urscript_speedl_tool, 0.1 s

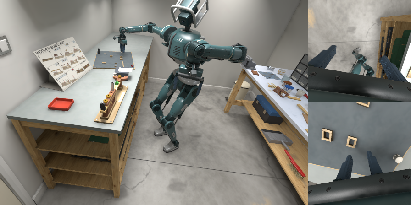R -279 616 1763, 0 100 -1, -64 1 77, 35. L 212 422 725, 1 100 0, -94 1 35, 110. Base. Camera 690, 6 58 81, 99 -10 0

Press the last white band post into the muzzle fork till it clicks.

speedl(in_tool([-0.116, 0.206, 0.031, -0.01, 0.02, -0.04]), a=5) # right
rq_move(173) # right
speedl(in_tool([0.000, 0.000, 0.000, 0.00, 0.00, 0.00]), a=5) # left
rq_move(0) # left
set_base([0.000, 0.000, 0.00])
